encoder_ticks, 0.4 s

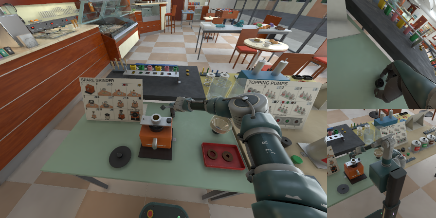R joints 86 15 -123 66 62 -31 63, 684 -4 15, 0 1 -100, 96 27 0, 22, tips 15 21 124, 15 73 125, 7 43 74, -10 40 66, -21 39 60. Torso joints 694. Base. Head 6 46. Camera 135 6 636, 69 7 -72, 10 -99 0
3027,2220,648,2801,2755,1694,2760,22,15,21,124,15,73,125,7,43,74,-10,40,66,-21,39,60,694,0,0,2048,2113,2570

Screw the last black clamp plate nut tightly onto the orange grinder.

3028,2222,648,2801,2756,1694,2759,0,15,32,124,16,62,125,7,44,73,-10,40,66,-21,39,60,694,0,0,2048,2113,2570
